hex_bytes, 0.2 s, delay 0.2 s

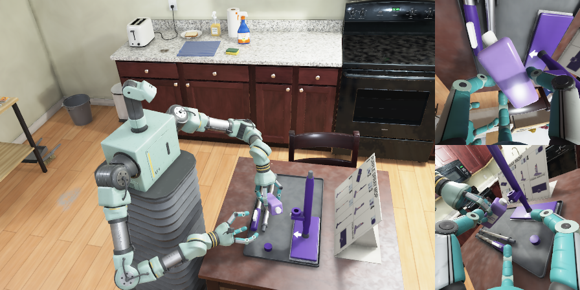R 26 1212 1061, 88 12 46, 10 89 -44, 90, tips 0 -53 146, 46 27 146, -46 27 146. L 127 1221 1207, 12 94 -32, 94 -1 33, 49, tips 0 44 147, 18 -20 143, -17 -21 143. Base. Camera 2166, -5 59 80, 100 8 0

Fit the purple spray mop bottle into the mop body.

8028017FC8008008005D98008008008008008008008008006FC6FC82B7FB7B9756C2380080E80180F7F38027EC7F3806800800800
